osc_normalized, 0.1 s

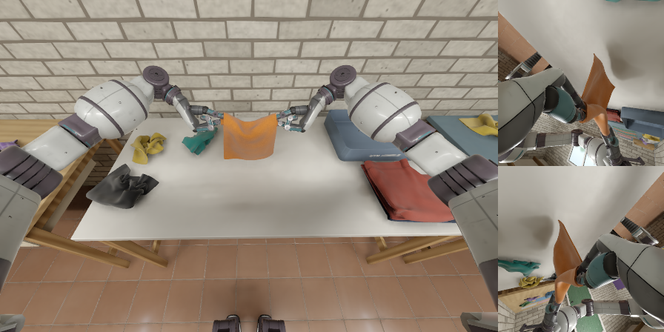R 728 -112 1052, 4 100 -8, -62 -4 -78, 0, tips 19 50 154, 26 67 155, 9 56 80. L 728 110 1052, 1 -100 -6, 62 -4 79, 0, tips 16 -46 154, 26 -63 155, 9 -55 81. Base. Head 0 52. Camera 164 0 1483, 62 0 -79, 0 -100 0

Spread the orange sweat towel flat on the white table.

[0.015, 0.003, -0.102, -0.012, 0.131, -0.025, 1.00, 0.000, 0.000, 0.000, 0.000, 0.000, 0.000, 0.000, 0.000, 0.000, 0.016, -0.003, -0.102, 0.019, 0.127, 0.029, 1.00, 0.000, 0.000, 0.000, 0.000, 0.000, 0.000, 0.000, 0.000, 0.000, 0.000, 0.000, 0.000, 0.000, 0.000]
